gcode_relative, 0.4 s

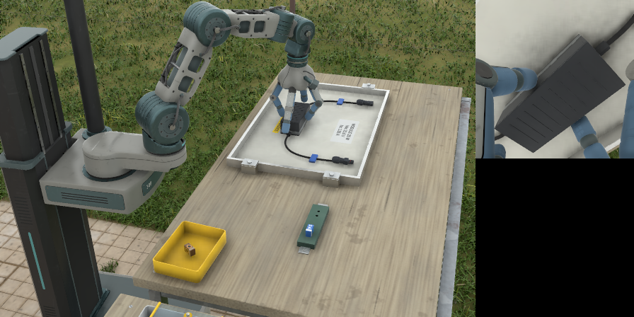R 524 309 38, -2 1 -100, -100 9 2, 58, tips 0 -38 156, 111 0 149, 0 40 157, -102 0 154. Base. Camera 809 -1336 898, -23 82 -52, 97 25 -4

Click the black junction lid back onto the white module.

G91 G1 X-1.3 Y-0.4 Z45.1 A0.0 B-0.5 C0.0 S147.1
M100 (thumb) 0.0 -46.0 1.2
M100 (index) 7.5 0.0 -6.0
M100 (middle) 0.0 47.9 0.4
M100 (ring) -11.4 0.0 -9.3
